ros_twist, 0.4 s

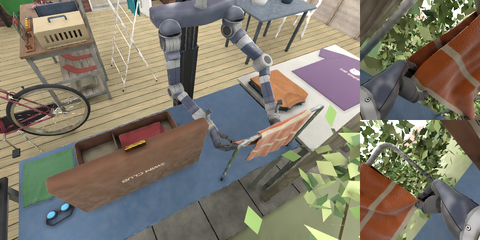R 702 -144 984, 69 72 -7, 72 -69 -7, 0, tips 15 42 125, 21 52 126, 4 50 125, -12 47 122, -28 49 110. L 749 89 951, 35 -94 -1, -94 -35 0, 47, tips 15 -16 124, 21 -79 126, 4 -77 126, -13 -78 122, -27 -82 109. Base. Camera 1014 -620 1806, -54 29 -79, 44 90 2

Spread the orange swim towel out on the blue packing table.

right_twist: {linear: {x: 0.000, y: 0.000, z: 0.000}, angular: {x: 0.00, y: 0.00, z: 0.00}}
right_gripper: {position: 0.000}
right_thumb: {thumb_x: 0.000, thumb_y: 0.000, thumb_z: 0.000}
right_index: {index_x: 0.000, index_y: 0.000, index_z: 0.000}
right_middle: {middle_x: 0.000, middle_y: 0.000, middle_z: 0.000}
right_ring: {ring_x: 0.000, ring_y: 0.000, ring_z: 0.000}
right_little: {little_x: 0.000, little_y: 0.000, little_z: 0.000}
left_twist: {linear: {x: 0.007, y: 0.005, z: -0.004}, angular: {x: 0.00, y: 0.00, z: 0.00}}
left_gripper: {position: 0.032}
left_thumb: {thumb_x: 0.000, thumb_y: -0.011, thumb_z: 0.000}
left_index: {index_x: 0.000, index_y: 0.017, index_z: 0.000}
left_middle: {middle_x: 0.000, middle_y: 0.019, middle_z: 0.000}
left_ring: {ring_x: 0.000, ring_y: 0.015, ring_z: 0.000}
left_little: {little_x: -0.001, little_y: 0.017, little_z: 0.000}
cmd_vel: {linear: {x: 0.000, y: 0.000}, angular: {z: 0.000}}
